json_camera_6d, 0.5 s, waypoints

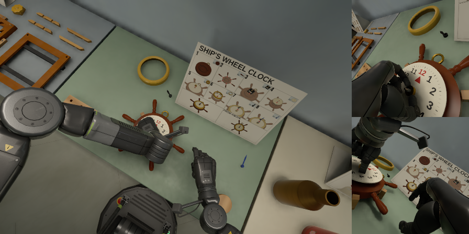R 68 156 683, -14 -18 97, 5 -98 -18, 30, tips 14 16 125, 15 77 125, 6 43 74, -10 40 66, -22 39 59. L -99 61 741, -6 32 95, 47 84 -26, 11, tips 18 -29 107, 18 -64 108, 6 -45 63, -10 -43 57, -22 -42 51. Base. Camera 788, 6 -32 -95
{"right": {"position": [0.068, 0.156, 0.683], "rotation": [-0.988, -0.022, -0.151, 0.050, -0.983, -0.178], "gripper": 0.030, "thumb": [0.014, 0.016, 0.125], "index": [0.015, 0.077, 0.125], "middle": [0.006, 0.043, 0.074], "ring": [-0.010, 0.040, 0.066], "little": [-0.022, 0.039, 0.059]}, "left": {"position": [-0.099, 0.061, 0.741], "rotation": [0.878, -0.434, 0.201, 0.475, 0.842, -0.256], "gripper": 0.011, "thumb": [0.018, -0.029, 0.107], "index": [0.018, -0.064, 0.108], "middle": [0.006, -0.045, 0.063], "ring": [-0.010, -0.043, 0.057], "little": [-0.022, -0.042, 0.051]}, "base": [0.000, 0.000, 0.000]}

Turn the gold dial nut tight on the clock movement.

{"right": {"position": [0.068, 0.156, 0.683], "rotation": [-0.988, -0.022, -0.150, 0.049, -0.983, -0.178], "gripper": 0.029, "thumb": [0.015, 0.016, 0.125], "index": [0.015, 0.078, 0.125], "middle": [0.006, 0.044, 0.075], "ring": [-0.010, 0.040, 0.066], "little": [-0.021, 0.039, 0.059]}, "left": {"position": [-0.099, 0.062, 0.740], "rotation": [0.445, -0.840, 0.311, 0.893, 0.439, -0.095], "gripper": 0.016, "thumb": [0.017, -0.026, 0.107], "index": [0.017, -0.069, 0.108], "middle": [0.006, -0.043, 0.073], "ring": [-0.010, -0.039, 0.062], "little": [-0.021, -0.038, 0.056]}, "base": [-0.001, 0.001, 0.000]}
